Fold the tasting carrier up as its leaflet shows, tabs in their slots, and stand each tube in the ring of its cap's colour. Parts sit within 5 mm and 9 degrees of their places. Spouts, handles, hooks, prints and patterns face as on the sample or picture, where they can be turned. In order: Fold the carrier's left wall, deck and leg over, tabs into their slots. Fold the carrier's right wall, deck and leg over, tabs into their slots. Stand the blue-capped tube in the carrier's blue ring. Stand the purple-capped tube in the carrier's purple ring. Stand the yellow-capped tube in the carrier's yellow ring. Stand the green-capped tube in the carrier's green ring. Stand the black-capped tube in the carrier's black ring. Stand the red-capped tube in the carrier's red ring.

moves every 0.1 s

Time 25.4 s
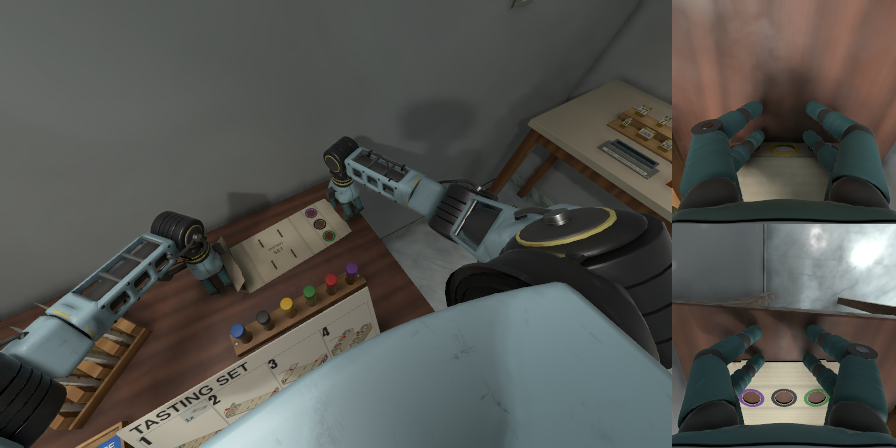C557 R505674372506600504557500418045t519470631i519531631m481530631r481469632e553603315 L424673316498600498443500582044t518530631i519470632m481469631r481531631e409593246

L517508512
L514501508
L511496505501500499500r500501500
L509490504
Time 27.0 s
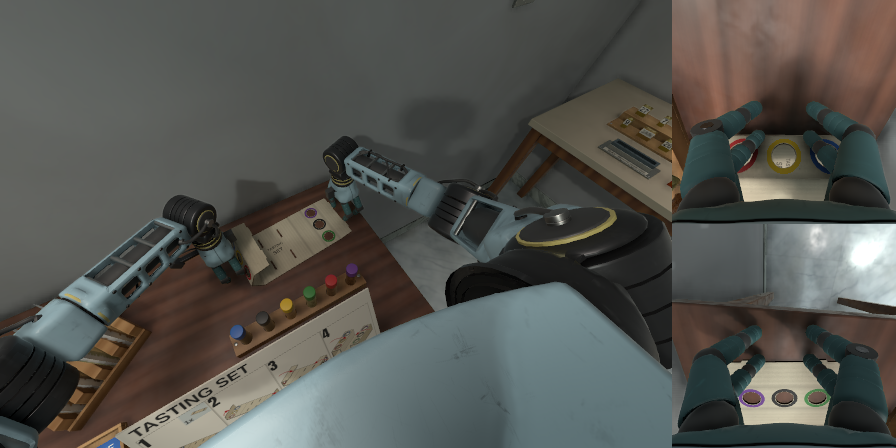C558 R505674371506600504557500418045t519470631i519531631m481530631r481470631e553603315 L431666320500600499443500582045t518531631i519469632m481470631r481531631e411591248

L480501485503500496500m500489500r500511500
L475500481503500495500m500490500r500509500
L478496483503500496500e480503477
Rr500499500 L488490491502500497500m500500499r500499500
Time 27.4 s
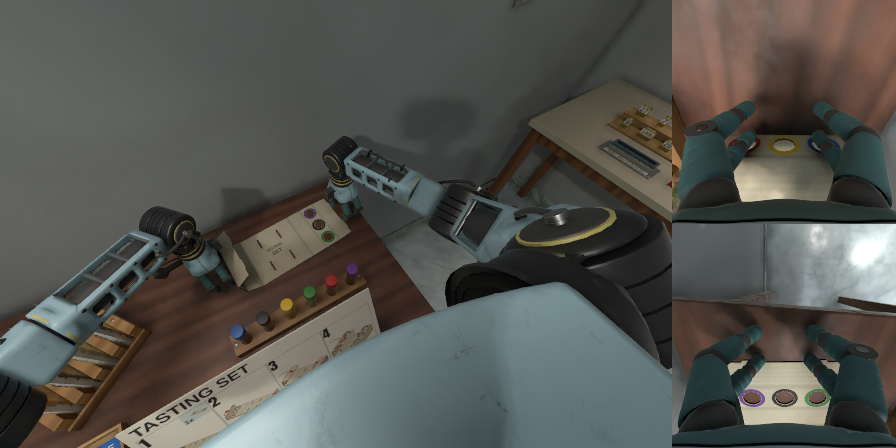C558 R504674371505600504557500418045t519470631i519531631m481531631r481470631e554603315 L424666315504600503443500582060t518538631i519462632m481458631r481542631e404592241

L501486500m500503500r500497500
L516489511r500496500
L524495516
L526501517501500498500m500502500
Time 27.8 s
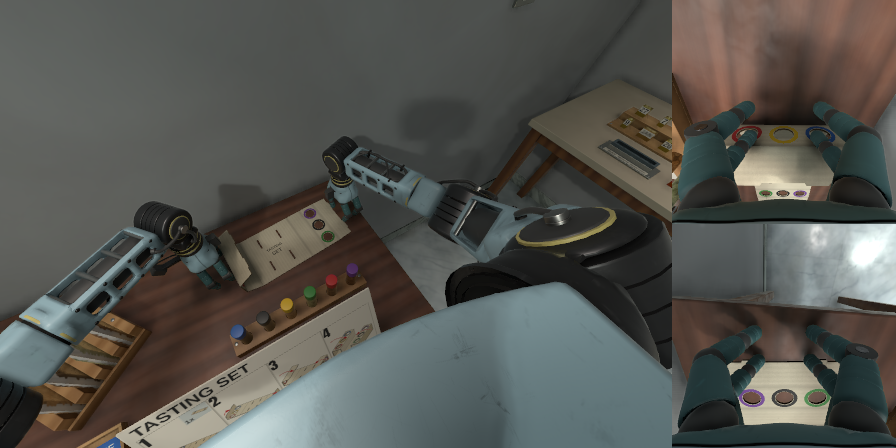C558 R504674371505600504557500418045t519470631i519531631m481531631r481469631e554603315 L426663316506600504443500582060t518538631i519462632m481460631r481539631e405591242

L522506514503500497500
L515510509504500496500m500502500r500499500
Rm500499500 L509512505504500496500
L504512501r500498500
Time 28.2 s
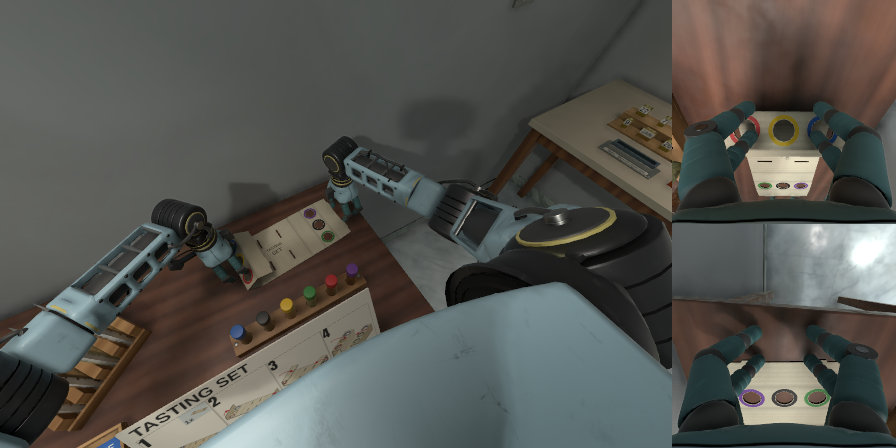C558 R504674371505600504557500418045t519470631i519531631m481531631r481469631e553603315 L433665321510599507443500582060t518538631i519462632m481461631r481539631e409593245

L503511500m500502500
L505506502
L507501504500500500500
L510497506m500502500
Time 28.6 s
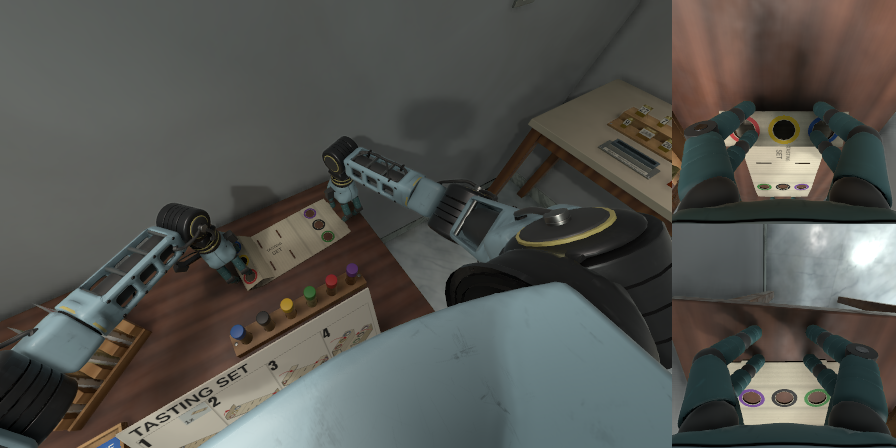C558 R504674371505600504557500418045t519470631i519531631m481530631r481469631e554603315 L435667322511599508443500582060t518538631i519462632m481461631r481539631e410594246

L511497506
L513499508
L516500510
L517500511m500503500r500497500
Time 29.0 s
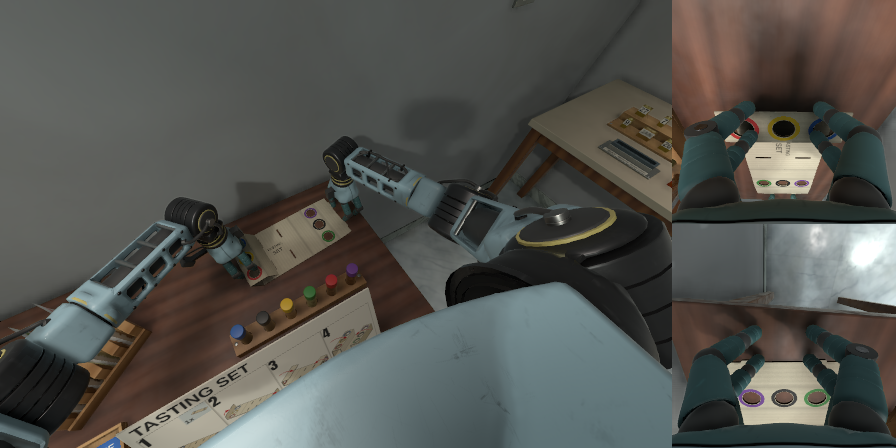C558 R505674371506600504557500418045t519470631i519531631m481530631r481469631e554603315 L438667325511599508443500582060t518538631i519462632m481461631r481538631e413593249

Rm500501500r500500499 L519499512
Rr500501499 L517498510
L514499507i500500499
Li500501499
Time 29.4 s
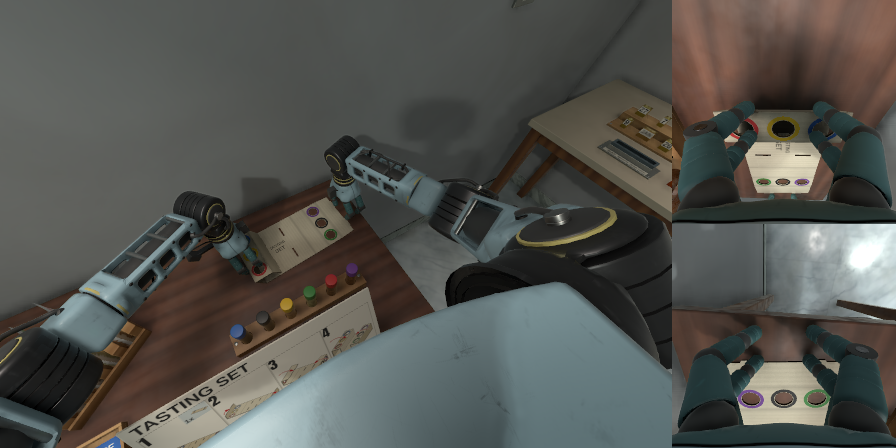C557 R506674372507600505557500418045t519470631i519531631m481530631r481468631e553602315 L440666327510599507443500582060t519538631i519461631m481461631r481538631e416592252

hold
Rm500502500r500502500 Lt500500499m500504501
Lm500505501
hold
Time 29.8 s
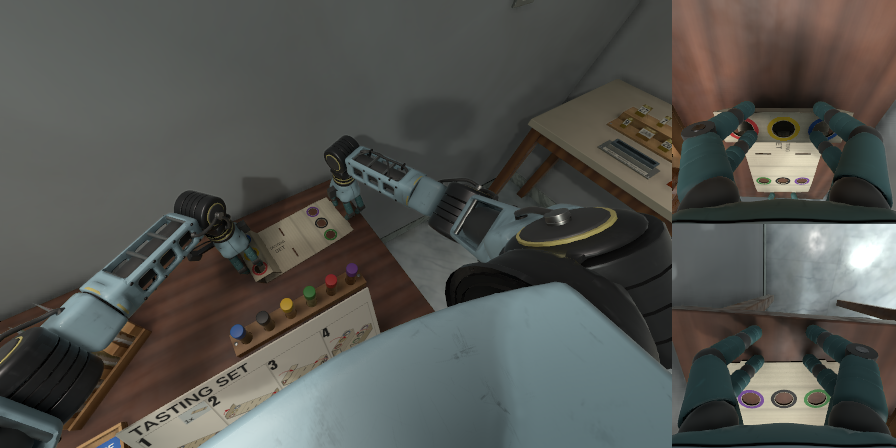C557 R506674372507600505557500418045t519470631i519531631m481530631r481469631e553602315 L441665327510599507443500582060t519538631i519462631m481461631r481538631e416592252

Rr500502500 L509502503
L510501505
Rm500502501 L512499506t500500501i500501501m500505501
Rr500502500 L514499507
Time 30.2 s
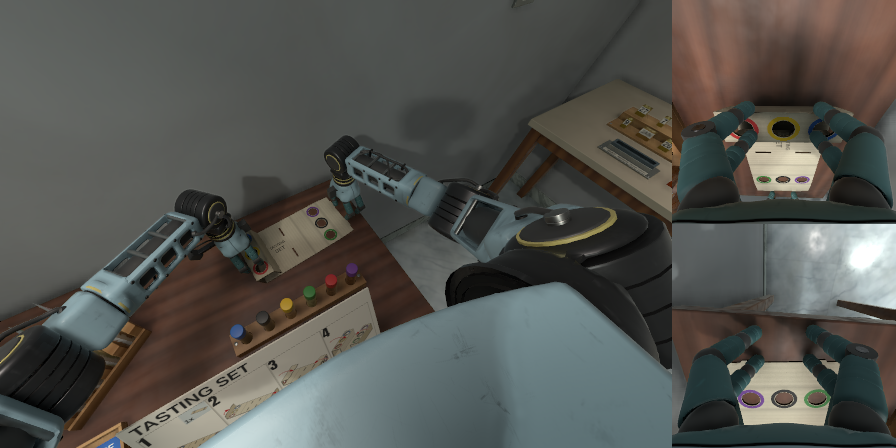C557 R506674372507600505557500418045t519470631i519531631m481530631r481469631e553602315 L442665328510599507443500582060t519538631i519462631m481461631r481538631e417592252

Rm500503501 L514500507m500506501
Rr500503500 L514500507
Rm500503500 L513501506
Lr500496500
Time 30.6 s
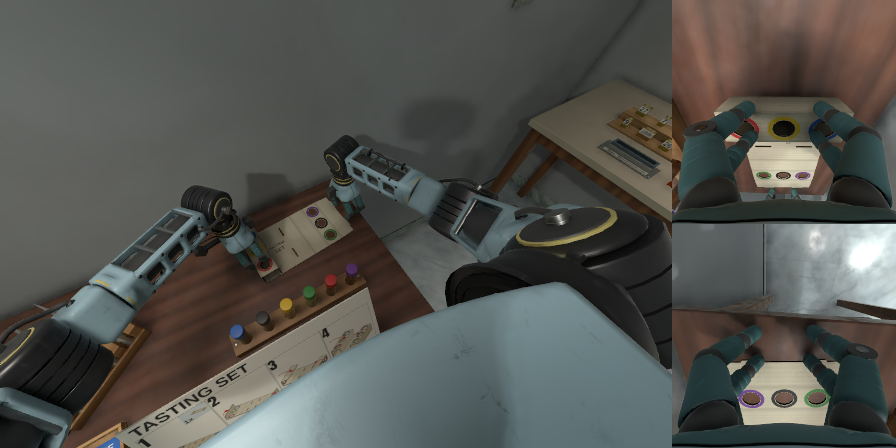C558 R506674372507600504557500418045t519470631i519531631m481530631r481469631e553602315 L444664329510599507443500582060t519538631i519462631m481462632r481539631e419591254

L507502503m500506500
hold
hold
L499501498t500504500i500496500m500502500r500500501
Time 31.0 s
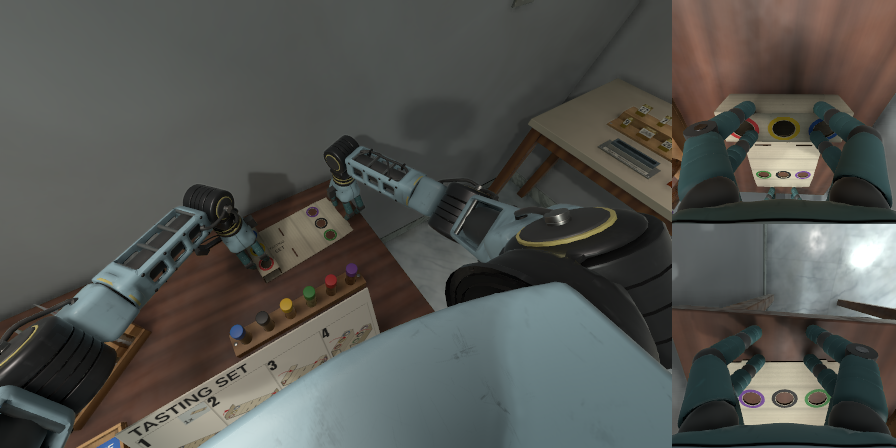C558 R506674372507600505557500418045t519470631i519531631m481531631r481470631e553602315 L445664330510599507443500582060t519538631i519462631m481462632r481539631e419591254

L493499493i500495500m500501500r500501501
L486493488t500505500i500494500
L480488484i500494500m500499500r500502500
L472491479t500502500m500498500
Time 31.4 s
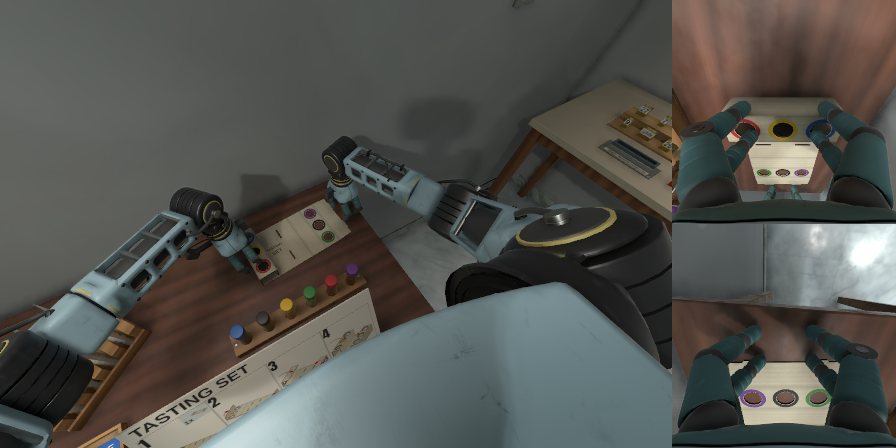C558 R504674371506600504557500418045t519470631i519531631m481532631r481471631e553603314 L440662326511599508443500582070t519543631i519457631m481462632r481540632e414591250

Rr500499500 L469500477t500499500i500499500m500497500r500502500
Rm500499500 L478517483i500501500m500497500
L489531492
L499534498
